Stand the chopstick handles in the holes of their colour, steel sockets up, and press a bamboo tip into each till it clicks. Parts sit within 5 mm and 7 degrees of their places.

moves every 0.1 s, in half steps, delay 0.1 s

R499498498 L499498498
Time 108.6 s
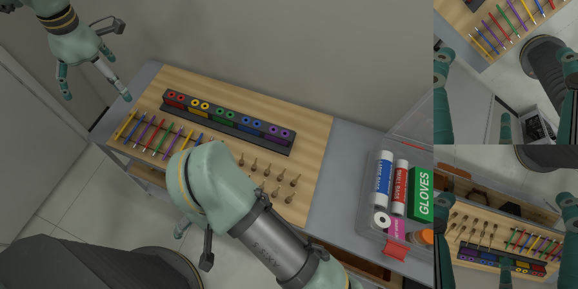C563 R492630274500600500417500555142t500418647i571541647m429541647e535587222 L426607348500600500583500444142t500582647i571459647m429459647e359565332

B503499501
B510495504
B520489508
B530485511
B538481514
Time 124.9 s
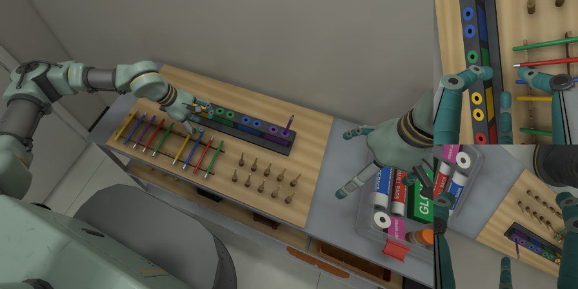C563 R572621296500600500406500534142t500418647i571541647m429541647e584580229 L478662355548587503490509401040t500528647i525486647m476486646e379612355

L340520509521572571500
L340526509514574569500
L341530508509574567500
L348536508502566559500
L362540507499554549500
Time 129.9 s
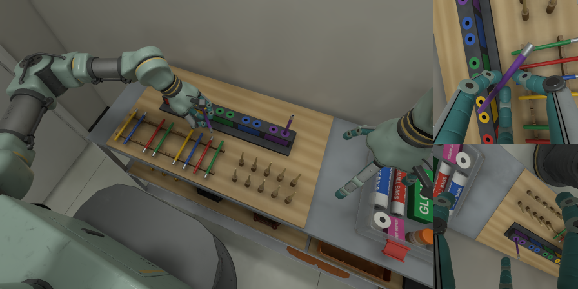C563 R572621296500600500406500534142t500418647i571541647m429541647e584579229 L487657354552585494491498400018t500519647i512492650m486491647e385611356

L649476495413444436500
L642482498405446437500
L633488498400450434500
L630494500400454430500
L625502499413458425500
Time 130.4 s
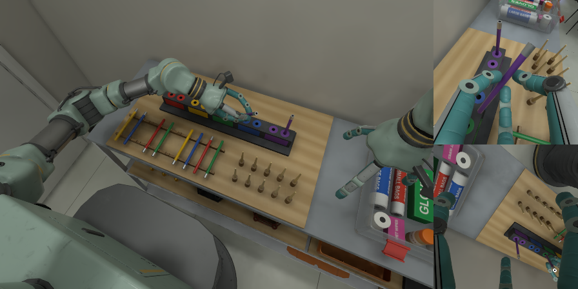C563 R572621296500600500406500534142t500418647i571541647m429541647e584579229 L517651353586545478512439421018t500519647i512492650m486491647e398636349

L618508502435460426500
L594518502461462444500
L569524503481468464500
L539520501492478484500
L517512500497488492500
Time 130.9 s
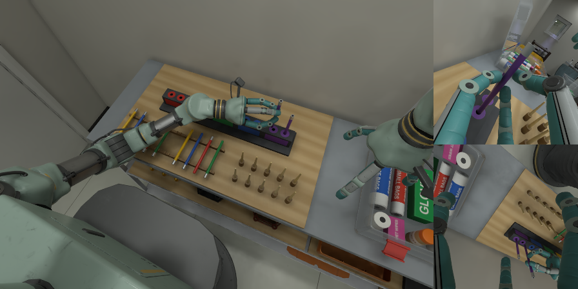C563 R572621296500600500406500534142t500418647i571541647m429541647e584579229 L538652353600502492498414450018t500519647i512492650m486491647e415661329

hold
hold
hold
hold
L497498499497500503500
L497500499493500505500
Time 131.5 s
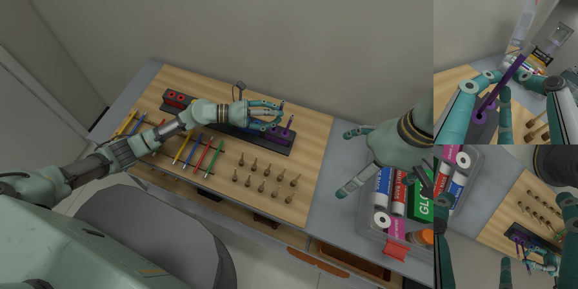C563 R572621296500600500406500534142t500418647i571541647m429541647e584579229 L539653354600500495498413450018t500519647i512492650m486491647e417663326

L496502499494500506500
L496506499495500504500
L497510499497500503500
L497518499
L497528497
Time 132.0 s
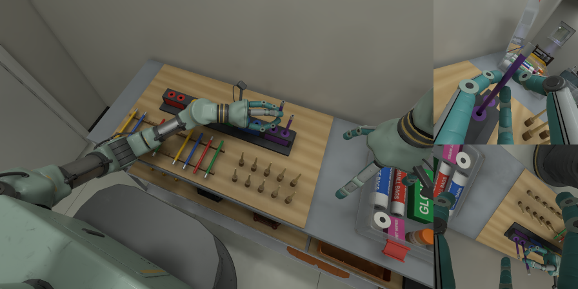C563 R572621296500600500406500534142t500418647i571541647m429541647e584579229 L539655354600503495500411453018t500519647i512492650m486491647e417663327

L497538497
L497542497
L497544499
L497534499
L497526499
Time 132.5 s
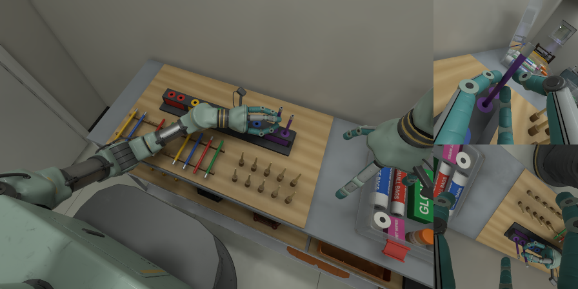C563 R572621296500600500406500534142t500418647i571541647m429541647e584579229 L539662354600503495501411454018t500519647i512492650m486491647e418665323

L497516497
hold
L497500499
hold
hold
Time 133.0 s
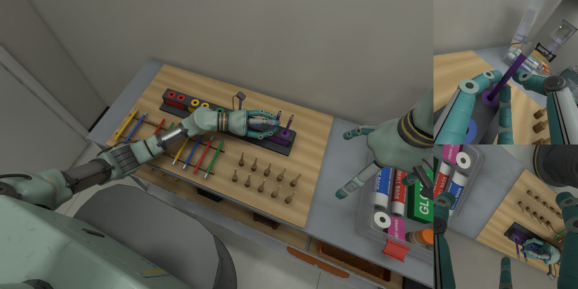C563 R572621296500600500406500534142t500418647i571541647m429541647e584579229 L539666354600503495501411454018t500519647i512493650m486491647e419666322

hold
L497494499t500499500i498501499m499500500
L497492499t500501500i500501500m501500500
L497488499t500502500i501499500m499499500
L493484498t500503500i503499500m498498500
L474474499t500504500i503498500m496497500
L451464499504504505500t500508500i509495499m493496500
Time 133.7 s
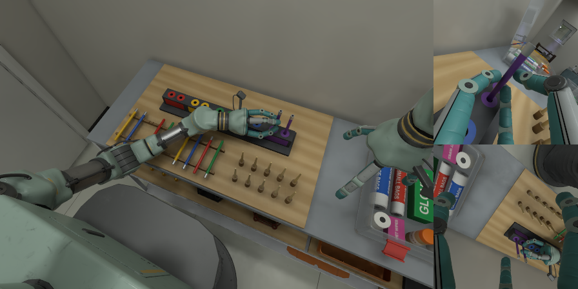C563 R572621296500600500406500534142t500418647i571541647m429541647e584579229 L539665354600503495501411454021t500521647i514492650m485490647e418666322

L422458496525516523500t500508500i512493498m492496500e421456569
L404456492550532544500t500504500i509495497e407412606
L398466488576544558500
L399478485593552562500t500499500
L400490483603560561500i500500499
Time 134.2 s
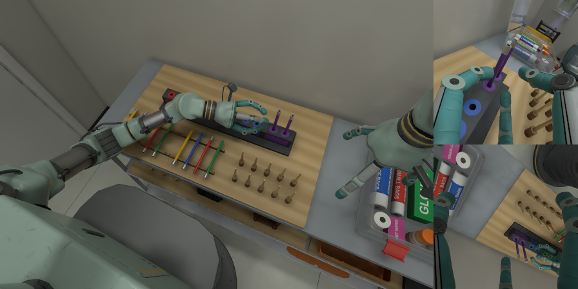C563 R572621296500600500406500534142t500418647i571541647m429541647e584579229 L526659353596522485508424436041t500529647i524486647m476486647e404656336

L399498479607566559500
L393504475604572558500m500500499
L387508471598574560500
L380514469591576563500
L377520466582578568500
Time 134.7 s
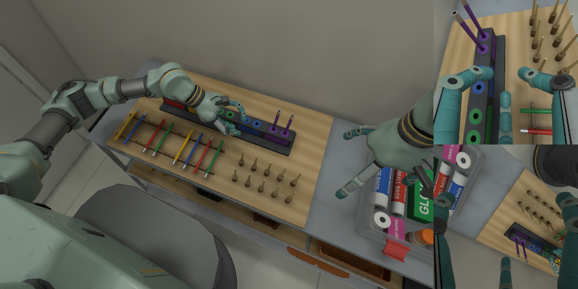C563 R572621296500600500406500534142t500418647i571541647m429541647e584579229 L506660348569570482489485402040t500528647i524486646m476486646e395627353

L374528465569582573500
L376536462558584577500
L382544462541584572500
L392550465526576565500
L414552474513556548500
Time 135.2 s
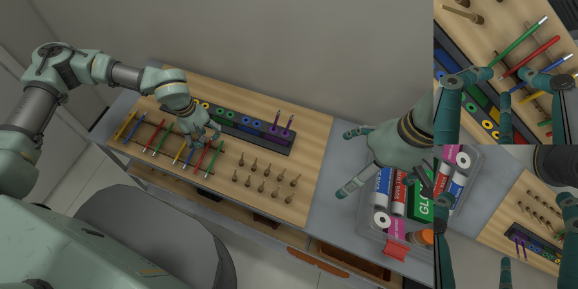C563 R572621296500600500406500534142t500418647i571541647m429541647e584579229 L481667341523597497438512422040t500528647i524486646m476486646e399603358

L440548481506536530500
L466534489
L483518493500508506500
hold
hold
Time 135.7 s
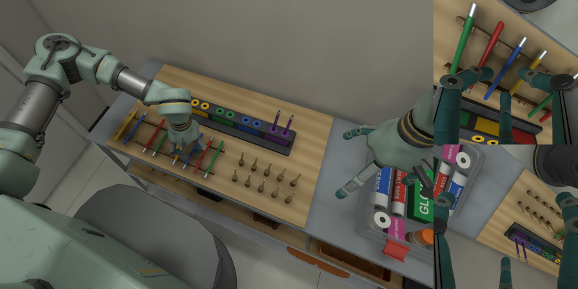C563 R572621296500600500406500534142t500418647i571541647m429541647e584579229 L469676338501600500419501442040t500528647i524486646m476486646e403599358

hold
hold
L497510499t500495500i497502500m503502500
L498524501
L498534501t500495500i497502500m503502500e506530498
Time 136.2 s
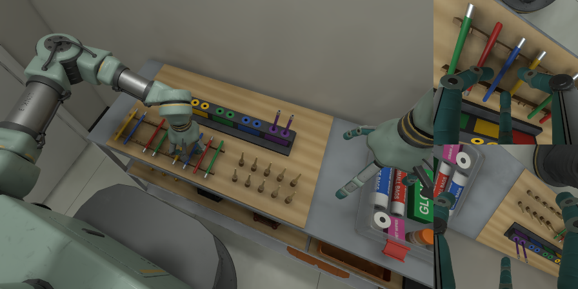C563 R572621296500600500406500534142t500418647i571541647m429541647e584579229 L469677338500600500419500442037t500526647i523486646m477486646e404599358

L498538501t500499500i499501500m501501500e501536497
L498534501t500495498i495503498m505503498
L497528499t500499500i498501500m502501500
L498518501t500495498i495503498m505503498
L497510499t500491496i489506495m511506495
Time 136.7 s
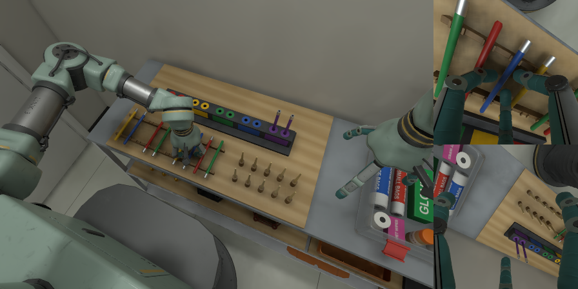C563 R572621296500600500406500534142t500418647i571541647m429541647e584579229 L469684338500600500419500442027t500521646i519489645m481489646e404605358

Lt500499500i499501500m501501500
Lt500505502i504498502m496498502
Li506496504m493496504
Li504498502m496498502
Lt500496501i496502501m503502501
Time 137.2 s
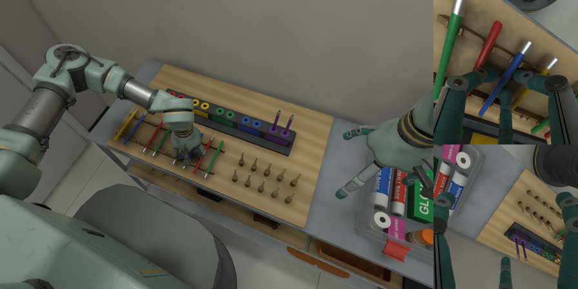C563 R572621296500600500406500534142t500418647i571541647m429541647e584579229 L469685338500600500419500442027t500522646i519489646m481489646e404606358

Lt500495500
Lt500496500i495503500m504502500
Li494504499
Li493504498
Li493504498
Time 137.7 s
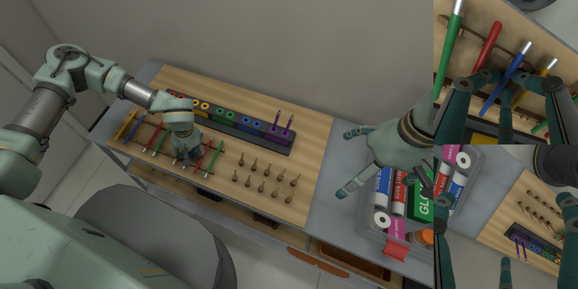C563 R572621296500600500406500534142t500418647i571541647m429541647e584579229 L469685338500600500419500442018t500517647i513493647m485491647e404606358

Li493504497
Lt500499500
Lm502499499
Lt500498499
Lt500497499m503498499
Lt500497498
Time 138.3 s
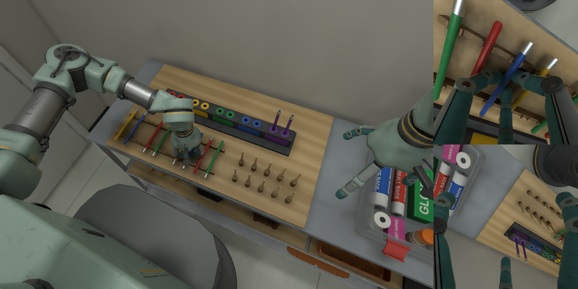C563 R572621296500600500406500534142t500418647i571541647m429541647e584579229 L469685338500600500419500442016t500517647i512493647m485492646e404606358

hold
hold
L504470501
L513442506501496497500
L538408516499478485500
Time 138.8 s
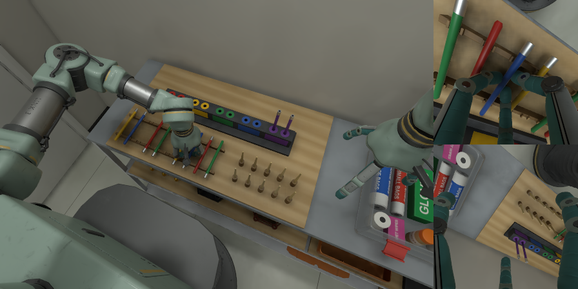C563 R572621296500600500406500534142t500418647i571541647m429541647e584579229 L469683339500600500419500442016t500517646i512493647m485491646e404605358

L561390527496454472500
L578394533486430454500
L584408538476414440500
L587424541460408430500
L588436545446410426500
